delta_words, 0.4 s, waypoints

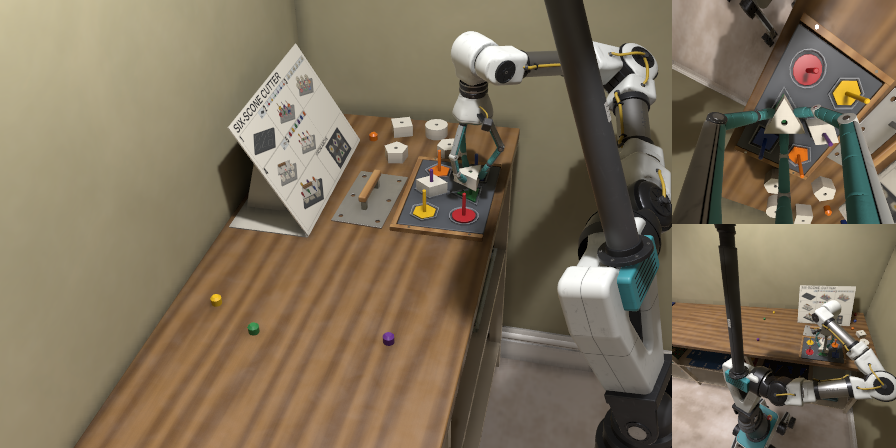R 228 1002 1525, 0 100 1, -96 -1 29, 32, tips 0 -22 199, 20 11 199, -19 11 199. Base. Camera 1074, -4 59 81, 100 7 0

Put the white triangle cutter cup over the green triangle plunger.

R down 29 near 1 close 15t500513496i483490494m517489494 B500500500
